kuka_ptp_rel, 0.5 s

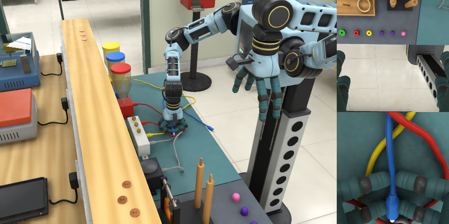R joints 59 31 -94 98 60 -75 -100, 398 -81 791, 1 0 -100, -99 13 -1, 1, tips 19 -9 108, 19 9 108, -19 11 108, -19 -12 107. L joints 12 131 3 99 -47 98 -81, 360 416 1257, 0 0 -100, 0 -100 0, 112, tips 19 66 131, 19 -66 131, -19 -66 131, -19 66 131. Torso joints 744. Base. Camera 780 987 1690, -26 -78 -57, -95 32 1

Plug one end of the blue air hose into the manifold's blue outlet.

R: PTP_REL {A1 2.91, A2 1.98, A3 0.23, A4 3.94, A5 2.37, A6 -2.02, A7 0.96}
R: GRIP(0.0)
